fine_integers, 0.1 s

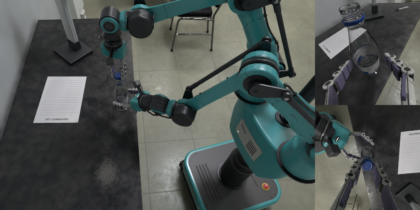R 617 -346 251, 0 0 -100, 84 -54 -1, 30. L 608 -333 100, 46 -69 -55, -83 -56 0, 88. Camera 681 338 976, -20 -55 -81, -96 29 4
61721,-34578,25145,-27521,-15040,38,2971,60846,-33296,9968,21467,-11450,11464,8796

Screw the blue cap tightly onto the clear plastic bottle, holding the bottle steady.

61750,-34562,25043,-21159,-23219,-41,1967,61629,-34536,9468,21475,-11460,11455,6996
